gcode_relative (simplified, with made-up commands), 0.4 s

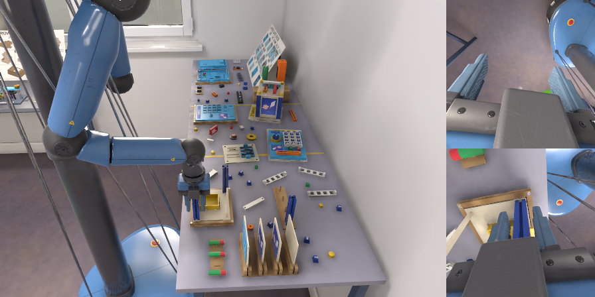R 194 -230 76, 0 1 -100, -93 37 0, 36. L 80 509 219, 0 0 -100, 0 -100 0, 94. Base. Camera -22 -918 846, 33 73 -60, 91 -41 0

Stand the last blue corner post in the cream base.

T1 G91 G1 X0.1 Y0.0 Z6.4
